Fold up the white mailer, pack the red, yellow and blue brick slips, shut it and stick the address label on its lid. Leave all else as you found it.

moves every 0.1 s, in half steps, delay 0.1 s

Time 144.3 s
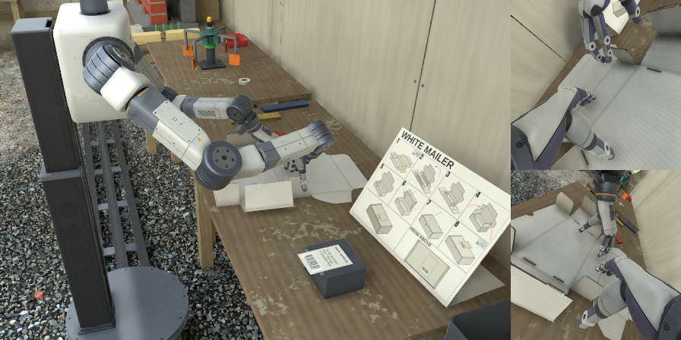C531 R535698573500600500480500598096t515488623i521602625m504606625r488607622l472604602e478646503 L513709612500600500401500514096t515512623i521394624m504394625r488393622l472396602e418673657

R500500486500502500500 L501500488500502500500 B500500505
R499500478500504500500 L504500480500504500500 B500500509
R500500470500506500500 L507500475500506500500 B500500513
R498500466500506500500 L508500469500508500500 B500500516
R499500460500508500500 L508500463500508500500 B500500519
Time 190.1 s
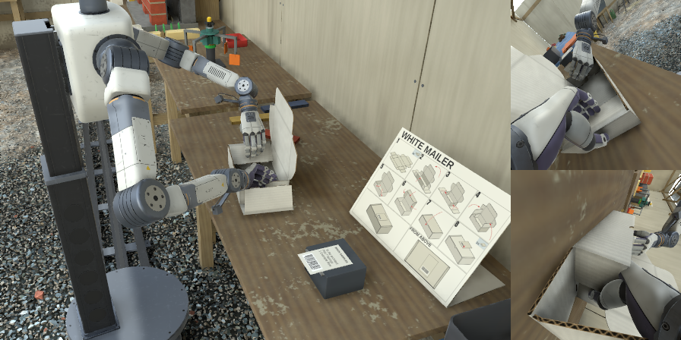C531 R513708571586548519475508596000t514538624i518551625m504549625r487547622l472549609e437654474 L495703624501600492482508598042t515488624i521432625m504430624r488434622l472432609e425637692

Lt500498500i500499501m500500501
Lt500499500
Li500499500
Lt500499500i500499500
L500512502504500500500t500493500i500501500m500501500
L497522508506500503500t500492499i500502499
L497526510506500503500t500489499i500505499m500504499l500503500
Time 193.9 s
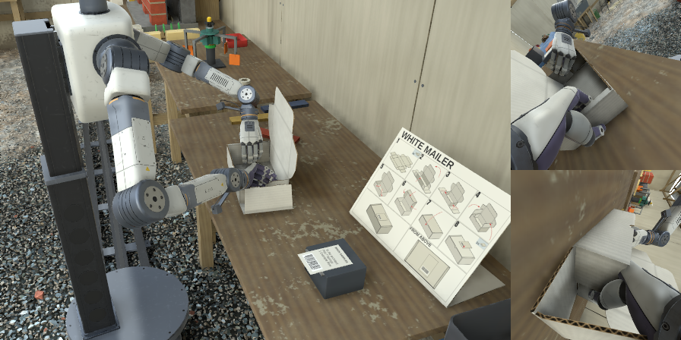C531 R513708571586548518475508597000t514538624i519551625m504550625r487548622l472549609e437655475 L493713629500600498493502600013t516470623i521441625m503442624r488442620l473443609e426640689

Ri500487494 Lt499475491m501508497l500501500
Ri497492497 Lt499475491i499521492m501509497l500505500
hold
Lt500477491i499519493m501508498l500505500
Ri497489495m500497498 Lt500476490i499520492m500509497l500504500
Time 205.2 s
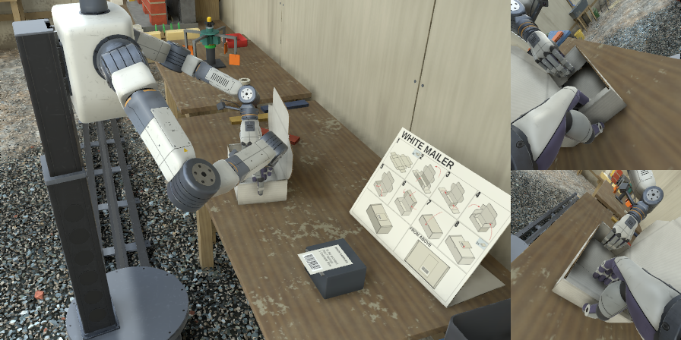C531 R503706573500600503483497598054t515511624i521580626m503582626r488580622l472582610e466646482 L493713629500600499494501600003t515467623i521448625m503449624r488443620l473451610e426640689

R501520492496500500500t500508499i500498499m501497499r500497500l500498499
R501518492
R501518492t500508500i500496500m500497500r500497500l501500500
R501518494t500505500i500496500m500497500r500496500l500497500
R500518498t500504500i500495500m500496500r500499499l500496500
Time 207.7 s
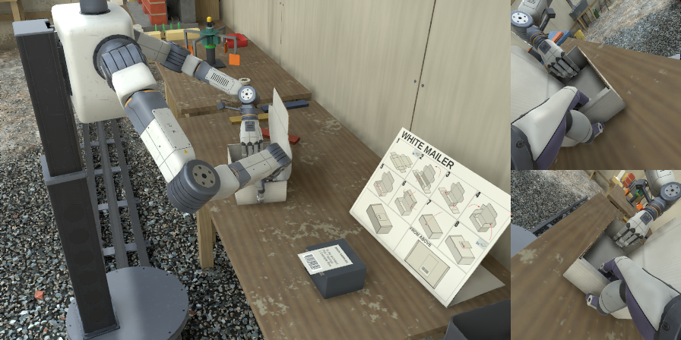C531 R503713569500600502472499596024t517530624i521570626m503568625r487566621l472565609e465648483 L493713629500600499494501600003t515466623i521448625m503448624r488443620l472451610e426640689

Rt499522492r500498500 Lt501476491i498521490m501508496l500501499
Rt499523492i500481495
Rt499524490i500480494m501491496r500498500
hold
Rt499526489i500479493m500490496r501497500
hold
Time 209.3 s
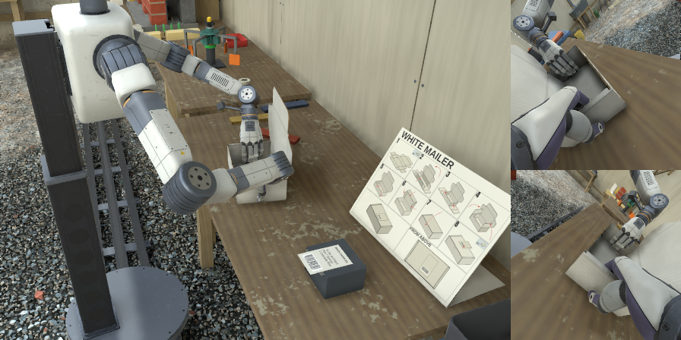C531 R504713567496599513472487595011t515538622i520564625m504562624r488562620l472563609e463648481 L493713629500600499494501600003t515467624i522448625m503449624r488443620l472451609e426640689

R500500500i500482494m500492497r500499500l501498500
hold
Rt500518492i499484494m500494498r500499500l500498500
hold
Rt501520492i499483493m501493497l500498500
Rt501519493i500483494m501493498 Li497519490m501506496
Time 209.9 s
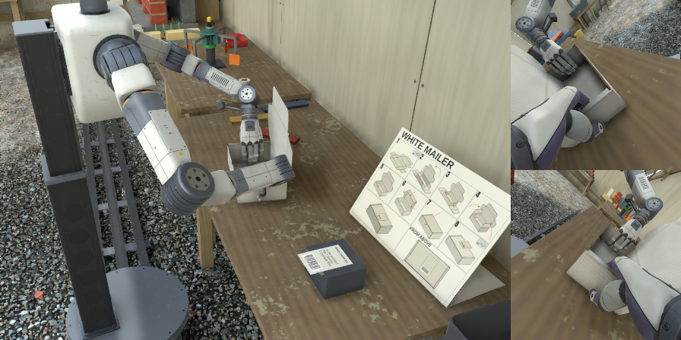C531 R504713567495599516472483595004t514540621i520559624m504558623r488559620l472559609e462648481 L493713630500600499493501600003t515467624i522449625m503449624r488443620l472451609e426640689

Rt500509497i501492498m500497499 Lt500488496i499509496m501503498
Rt500500499i500500499m499500500l500501500 Lt500501500i499500500m500499500
Rt500498499i499502499m499503499r500503500l500504500 Lt500502500i500498500m500498500r500497500l500497500
Rt500496499i499504499m500505499r500505500l500506500 Lt500504500i500496500m499496500r500495500l500495500
Rt500490501i500509500m500509500r500509501l500510500 Lt500510500i501485500m499484502r500492500l499485501
Rt500487502i501509501m500508501r500508501l500509500 Lt500513500i500482500m500488501r500488501l499482501
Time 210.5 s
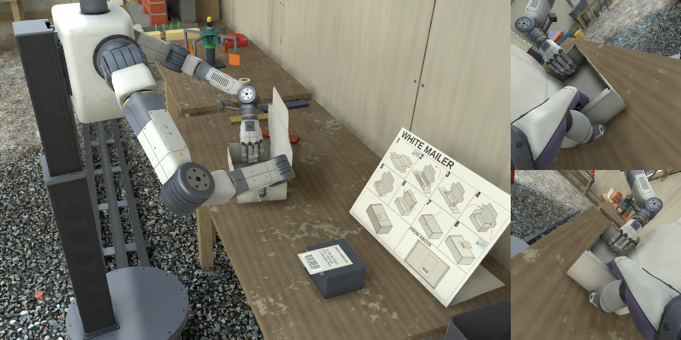C531 R504713567495599516472483594010t515537621i519562624m504561623r488562620l472562609e463649481 L493714629500600499494501600009t515471624i522446625m503447624r488440620l473449609e426640689

Rt500490503i501505501m500506502r500506501l500508500 Lt500506501i499486500m501492500r500493501
Lt500499501i499495500m501493500r500496501l500492500
Lt500496500l501495500
Rt501499500
hold
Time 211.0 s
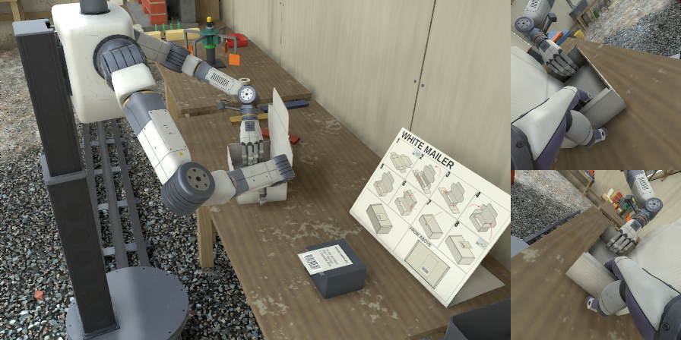C531 R504713567495599516472483594031t514524624i520570625m504570625r488570621l472573609e463649481 L493714629500600499494501600033t515478625i521429626m503431625r488430621l472429610e426640689

Ri501501500
hold
Rr500501500
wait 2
R500490498 L500490500e504488504
R500476496 L500476500
R503458494 L500458500
R503444492 L498444500
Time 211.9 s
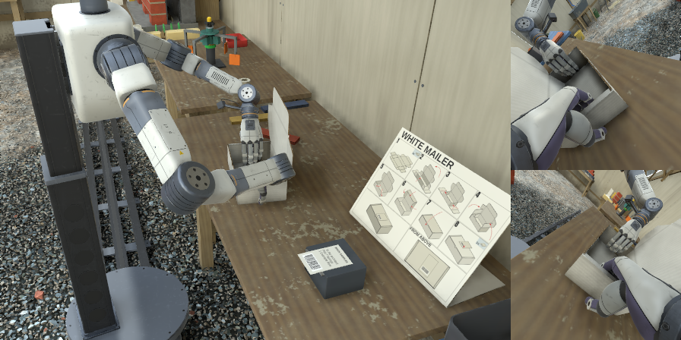C531 R504711567495599516472483594032t515524624i521571625m504570625r488571621l472573609e463647480 L494711629500600499494501600032t515477624i521429626m503429626r488430621l473428610e427638690

R503434488 L500432500
R503430488 L500430502
R499440490490504499500 L495440507504498500500
R493454493476510495500 L488452517512492501500e494456530
R484474496465514492500 L483472528518486504500
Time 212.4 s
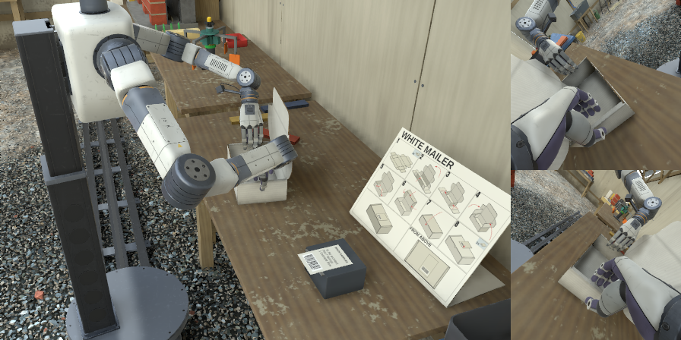C531 R504697565496599515472484595032t515524624i521571625m504570625r488571621l472573609e464639475 L493698630501600499494501600032t515477624i521429626m503429626r488430621l473428610e426632695

R480488500457518489500 L478486532520484504500
R486504500467514492500 L483504526516488502500
R494518499482508496500 L490518513508494501500
R498528498 L498528504
R500532498 L500532500
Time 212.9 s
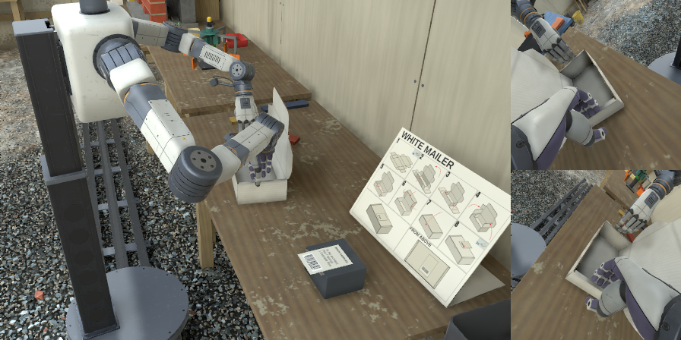C531 R501694563502599487483513598032t515524624i521571625m504570625r488571621l472573609e468636475 L489694636498599513484487598032t515477624i521430626m503429626r488430621l473428610e424625700

R500532498m500502501 L500534500
R500536496 L500538502i500496501m500498501
R503536494i499500501m500505504 L500538504i500494501m501496502
Rm500508506 L499538506i500491502m501495503
Rm500511507 L499536508i500489502m501494504r499499501
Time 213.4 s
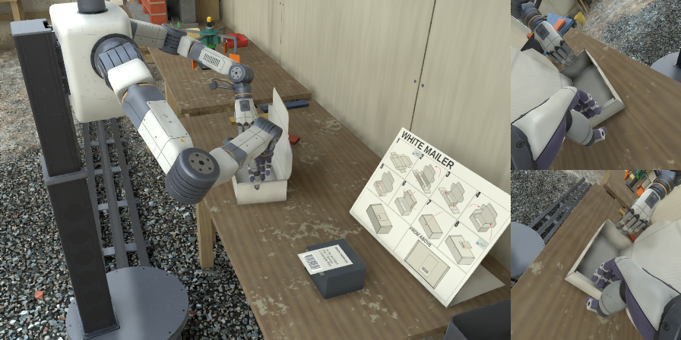C531 R501697564504599489483511598029t515524624i521571625m504563620r488571621l472573609e467637476 L489696635500599510483490598027t515477624i521437624m504433622r488430621l473428610e424627699

Rm500513509 Li500487503
Rm499514509 Li500486503m500493505
R503524490m499515509 L499532506t500507500i500477502m500484505r500492501l500492500
R503510490m499517510 L499520506t500519500i499465500m501475504r500483501l500480499
R503494488496502504500m499518510 L499502506t500524500i499455497m501465503r500471499l499477496
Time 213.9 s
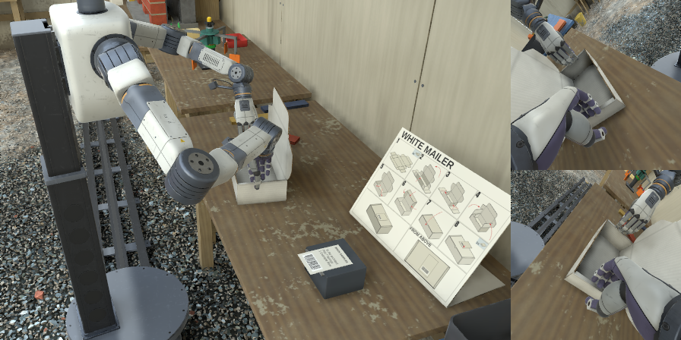C531 R501696564504599489483511598028t515524624i520570626m504563620r488571621l472573609e467638476 L489696636501599510483490598031t515478624i521434624m504431623r487428622l473426610e424627699

R500472486498504504500m500519508 L494478501504496504500i499454494m501464501r500472498l500485496
R490456479502512502500m500512503 L486462502500488502500i499460490m501467497e483472524
R475452459510526499500m500494497 L463452524494472497500t500503500i500501501m499499499r500499500
R454466442514540498500m500490496 L437466539489460495500i501517506m499511501r500505501
R449476438516544498500m500491497 L428478546485456492500i501520506m499514501r500506501
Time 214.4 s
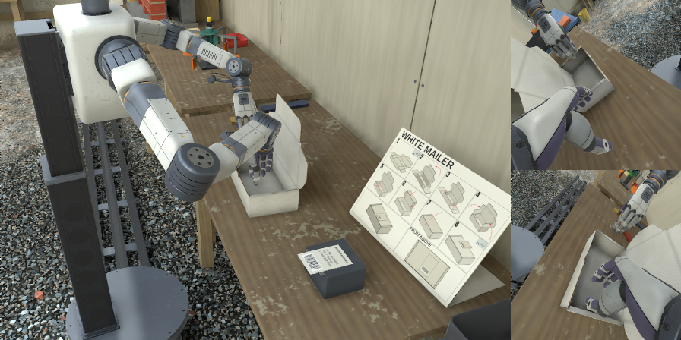C531 R500690559502599490492510599036t515524624i520570626m504579629r488571621l472573609e465628469 L486689638498599510475490596096t515502624i520383619m505389624r488397621l473403606e419623705

R458482449514538498500 L441484539487462492500m500507500
R469488456512534497500e504332496 L452488533489466495500
R473490457512532497500e491382505 L456490529489468495500
R471488456512530499500 L457490527491470495500
R468488460512526499500 L457490525491474495500
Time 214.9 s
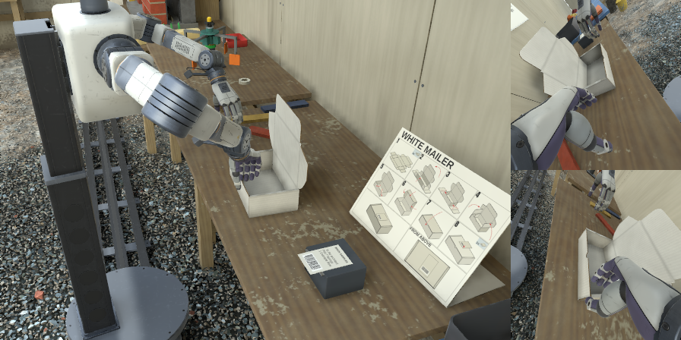C531 R490685547503600501524498597032t515523624i520570626m504570626r488571621l472573609e462587462 L472685647503600499445503583084t515503624i521403625m504403625r488403622l473403606e395621716

R470490466510522499500 L463490520492478497500
R475494471508522501500 L470492519492480497500
R484498482506516501500 L482496514496486498500
hold
R498502498 L498502502
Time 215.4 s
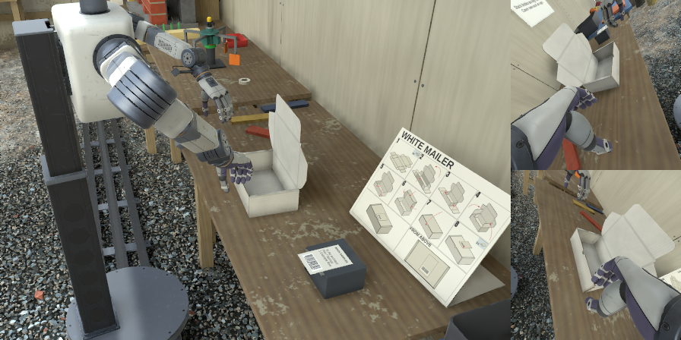C531 R483682539505600509542490590032t515523624i520570626m504570626r488571621l472573609e448582457 L464682652507600493431510571084t515503624i521403625m504403625r488403622l473403606e380618720

hold
hold
L500500500
hold
hold
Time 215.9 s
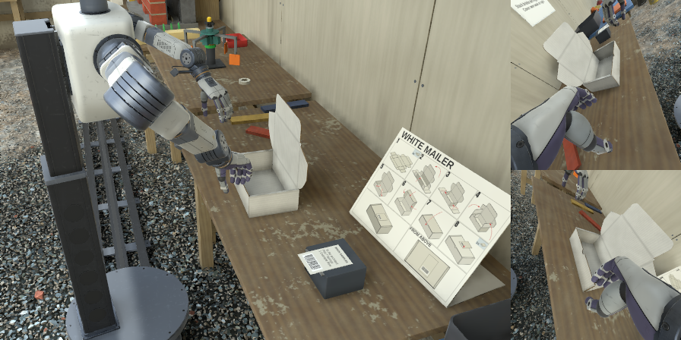C531 R483682539505599509543490590032t515523624i520570626m504570626r488571621l472573609e448582456 L464683653507600493430510571084t515503625i521403625m504403625r488403622l473403606e379618720

L500500500
hold
hold
B500500499
B500503493
B501506484
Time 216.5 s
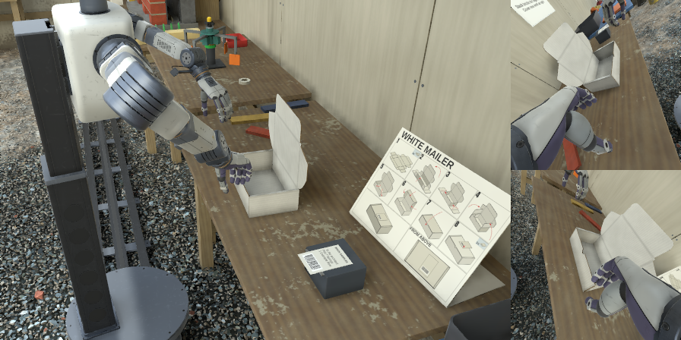C531 R483683539505599509543490590032t515523624i520570626m504570626r488571621l472573609e448582456 L464683652507600493430510571084t515503625i521403625m504403625r488403622l473403606e379618720

B502510473
R500500502 B501514464
B501517456
B501520448
B500524440
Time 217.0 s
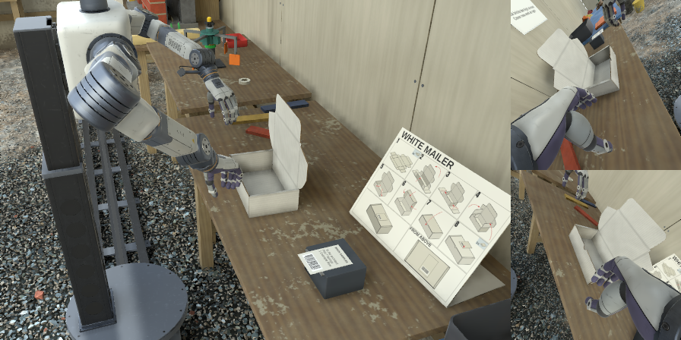C531 R476683534505599508552490585032t515523624i520570626m504570626r488571621l472573609e432582455 L469683649506600493438510578084t515503625i521403625m504403625r488403622l473403606e393618725

B499527434
B498529429
L498500502 B496531425
B493533421
B491534418
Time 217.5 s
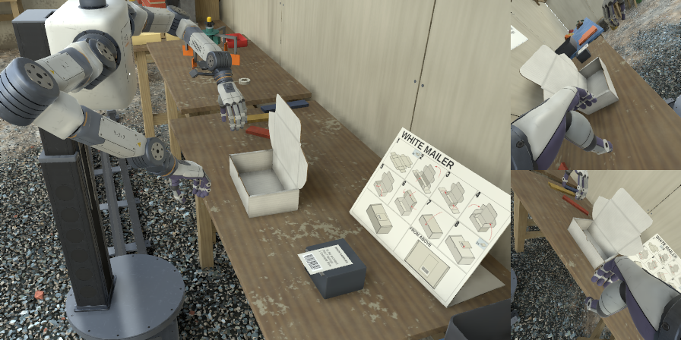C531 R453683525508599507574490567032t515523624i520570626m504570626r488571621l472573609e394582460 L478683637504600491462510592084t515503625i521403625m504403625r488403622l473403606e422618731

B490534418
B488533418
B486531419
B485528423
B484525427
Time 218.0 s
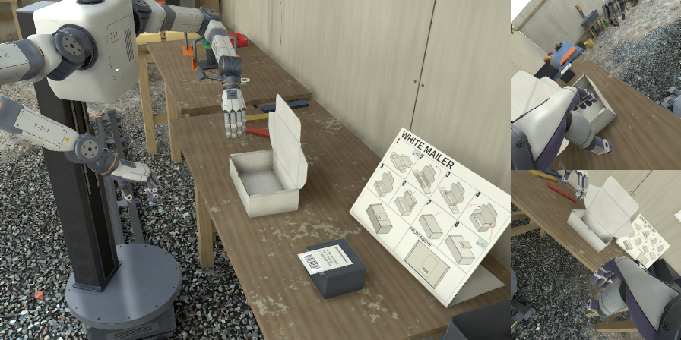C531 R424682522509599504589490544032t515523624i520570626m504570626r488571621l472573609e345582479 L479683624501600490489510599084t515503625i521403625m504403625r488403622l473403606e454618728

B483523431
B484520437
B486517443
B487514452
B489510461
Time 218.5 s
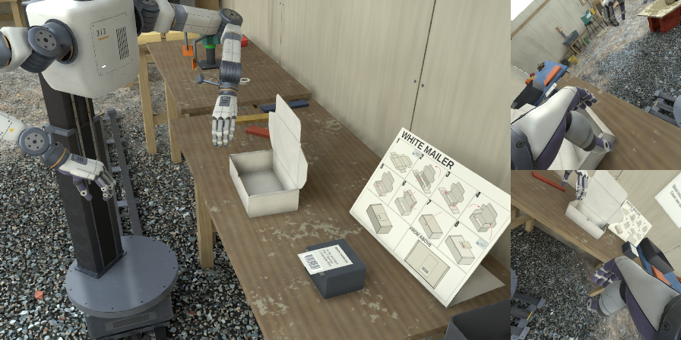C531 R392682526510599502598490519032t515523624i520570626m504570626r488571621l472573609e307582503 L471682609499600490516510598084t515503625i521403625m504403625r488403622l473403606e474618717

B491508469
B494505479
B497503488
hold
hold
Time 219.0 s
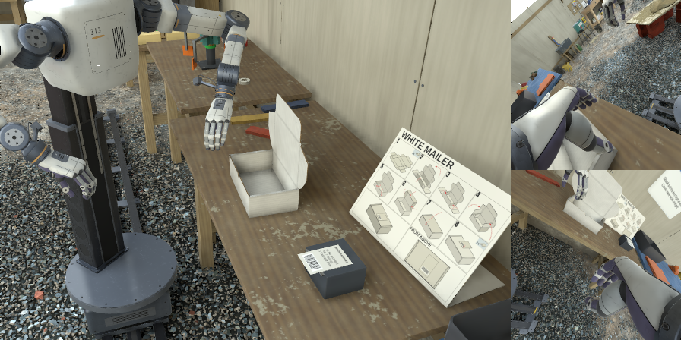C531 R381682528510599501599490510032t515523624i520570626m504570626r488571621l472573609e292582515 L468682604498600491524510597084t515503625i521403625m504403625r488403622l473403606e481618711

hold
hold
hold
hold
hold
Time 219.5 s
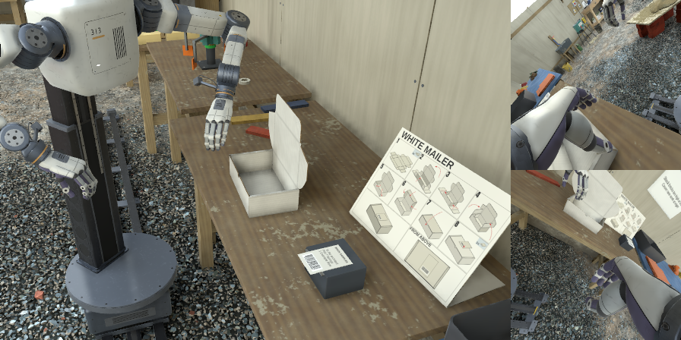C531 R381683528510599501599490511032t515523624i520570626m504570626r488571621l472573609e292582515 L468682604498600491524510597084t515503625i521403625m504403625r488403622l473403606e481618711

hold
hold
L509502513500486500500i500501500m500501500r500501500
L519506530500468502500
L531510548500450502500
L537514559502438502500
